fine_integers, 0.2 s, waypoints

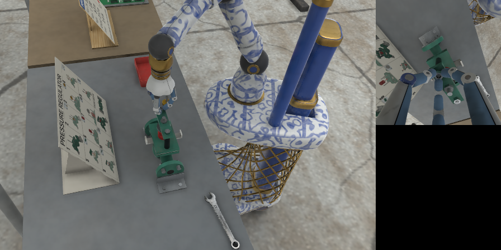R 375 309 222, 0 0 -100, -81 59 0, 13, tips 0 -14 147, 14 7 146, -12 8 146. Base. Camera 221 1095 1063, 4 -65 -76, -99 -14 7
37506,30881,22184,-14286,27931,43,1329,0,-1383,14692,1354,719,14603,-1247,790,14628,0,0,0

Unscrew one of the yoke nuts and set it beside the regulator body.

37440,31010,22159,-20887,23328,-23,31,0,-739,14413,781,426,14288,-763,382,14340,9,4,-3
